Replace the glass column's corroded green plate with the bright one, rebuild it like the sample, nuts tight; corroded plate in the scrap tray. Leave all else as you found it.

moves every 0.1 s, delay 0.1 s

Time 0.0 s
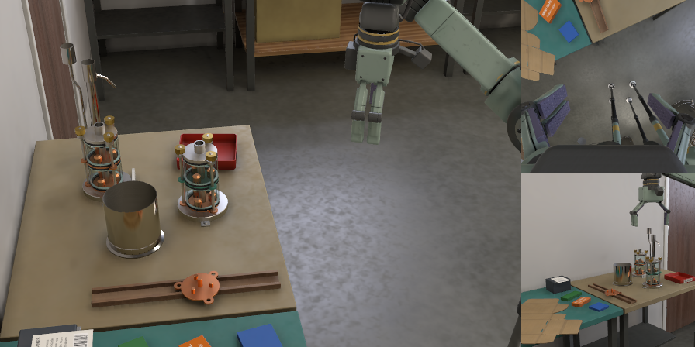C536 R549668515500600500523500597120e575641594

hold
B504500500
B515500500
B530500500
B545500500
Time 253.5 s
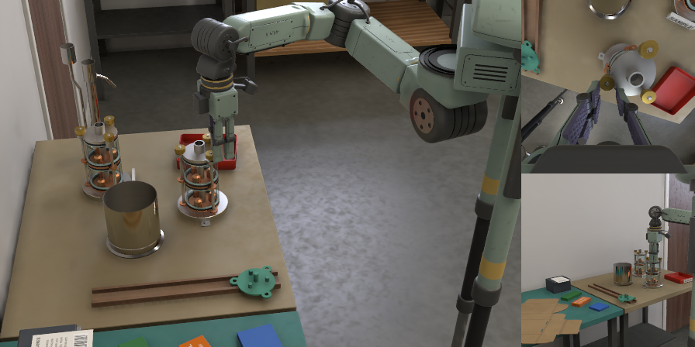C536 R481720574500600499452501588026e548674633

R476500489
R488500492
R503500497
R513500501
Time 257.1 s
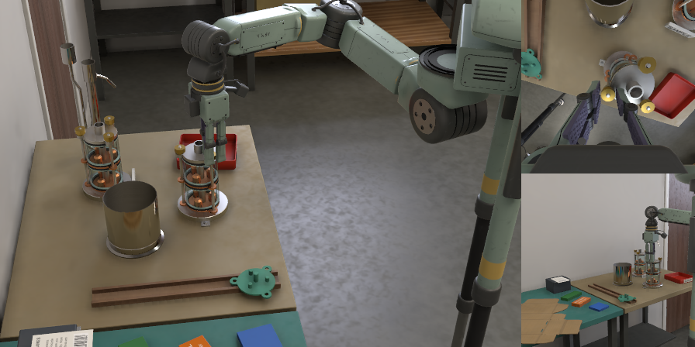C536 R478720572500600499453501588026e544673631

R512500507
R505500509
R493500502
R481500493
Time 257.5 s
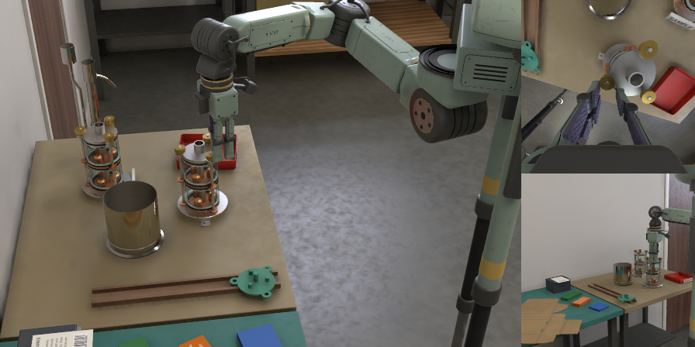C536 R481720574500600499452501588026e549674633

R474500489
R476500489
R488500492
R502500496
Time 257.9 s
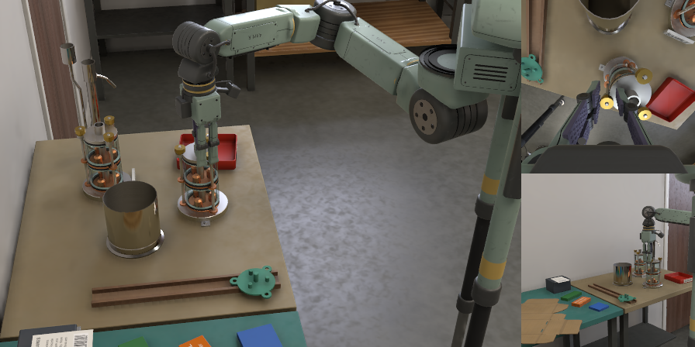C536 R473720569501600499453501588026e540673628

R511500503
R513500508
R509500507500499500500
R503500503500498500500
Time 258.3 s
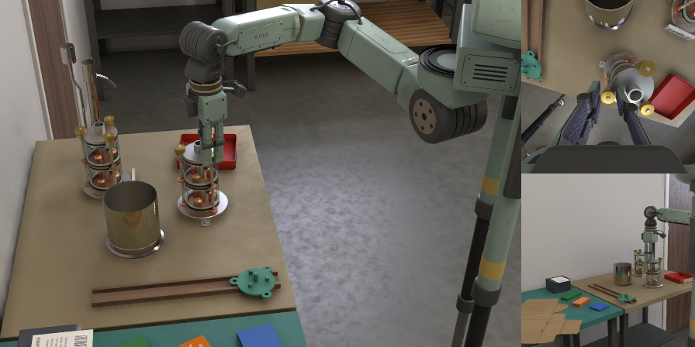C536 R477720571500600499452501588026e544673630

R500500500500498500500
R500500500500498500487
R500500500500497500500
hold
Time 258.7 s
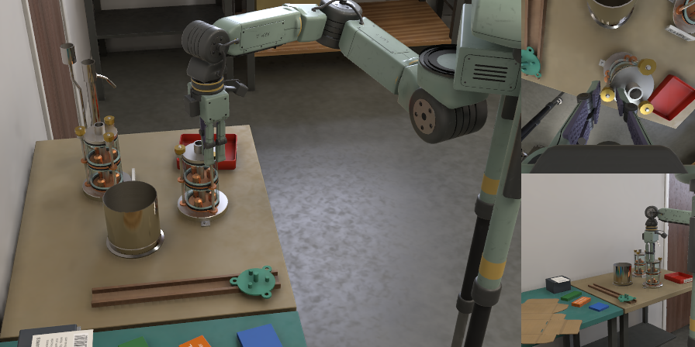C536 R477720571500600499449501586024e544673631

R500500500500509500500
R500500501500522500500
R500500501500536500500
R500500500500547500500
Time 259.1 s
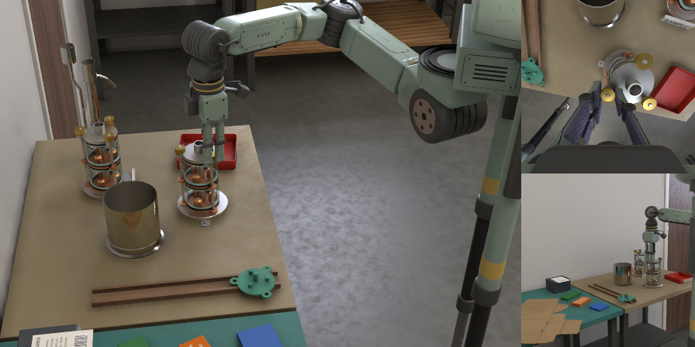C536 R477720571500600499468501595021e544673631

R500500500500551500500
R500500500500551499500
R500501501500552499500
R500501501500552500500
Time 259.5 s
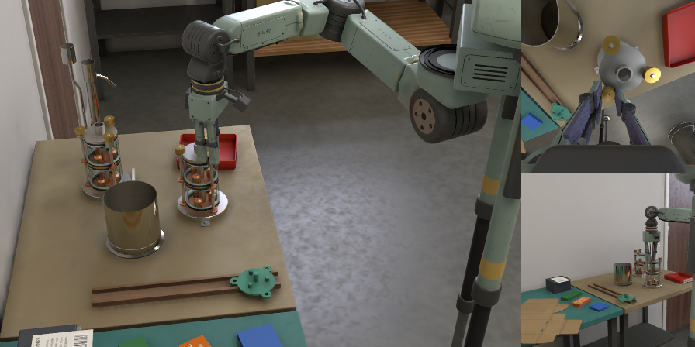C536 R477720571500600499549501587021e545668630

R500501501501551500500e502491499
R500501501501550500500
R500501501500542500500
R500501501500533500500
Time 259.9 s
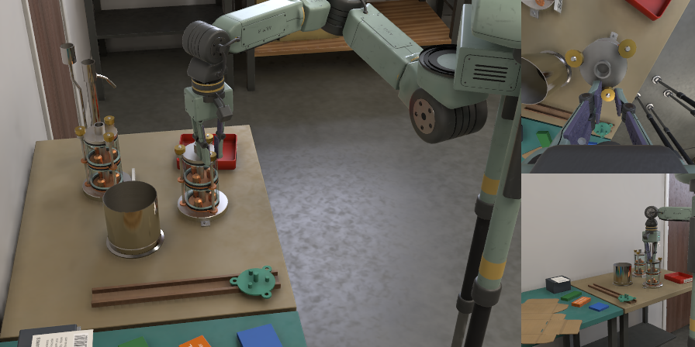C536 R477720571500600500594500535021e546664630

R500501501500520499500
R500501501500510499500
hold
hold
